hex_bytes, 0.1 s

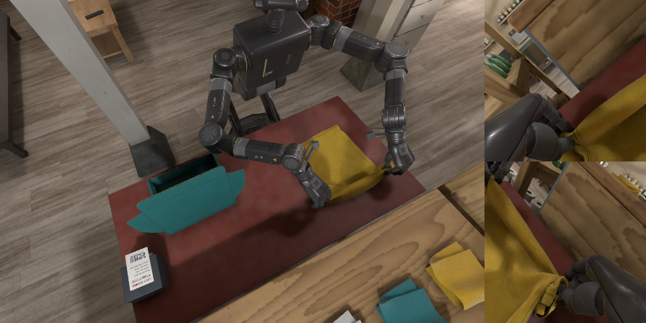R 238 880 323, 8 99 -7, 74 -11 -67, 0, tips 24 57 119, 21 72 125, 6 42 122, -12 55 122, -27 57 110. L 529 879 423, 4 99 -10, -36 11 93, 0, tips 14 -37 125, 22 -50 126, 2 -49 127, -12 -47 122, -27 -49 110. Base. Camera 932, -4 88 48, 100 5 0

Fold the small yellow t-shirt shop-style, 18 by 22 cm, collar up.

8147DC82E826800802FFF8008008008008008008008008008008008008008008007FF82882F7D57F5800FFF800800800800800800800800800800800800800800800800800800
